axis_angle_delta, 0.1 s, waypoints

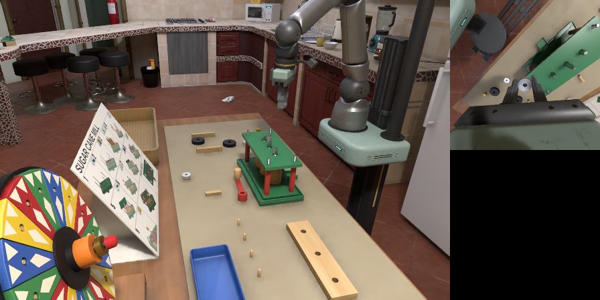R 430 185 240, -1 0 -100, 62 78 0, 28. Base. Camera 854 1173 592, -20 -87 -45, -98 22 1

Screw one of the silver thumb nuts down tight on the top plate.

position: 2.4 0.2 -0.5; rotation: 0.00 0.00 1.00 22.0; gripper: 0.0
base: 0.0 0.0 0.0
